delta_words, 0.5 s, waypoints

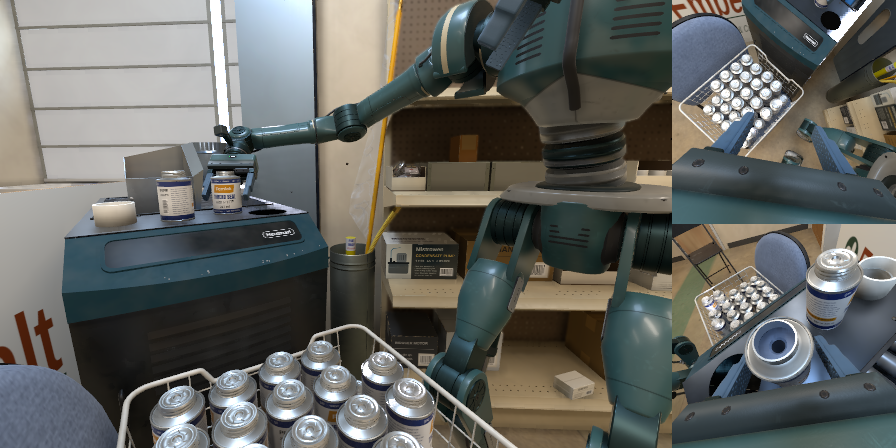R -255 72 725, 2 63 -78, -100 0 -2, 82. L 182 -125 385, -44 86 26, 50 0 87, 80. Camera 941, 0 20 98, 100 1 0

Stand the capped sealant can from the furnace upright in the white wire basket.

R left 11 up 82 tipaway 3 cw 3 tipright 1 close 3 L right 0
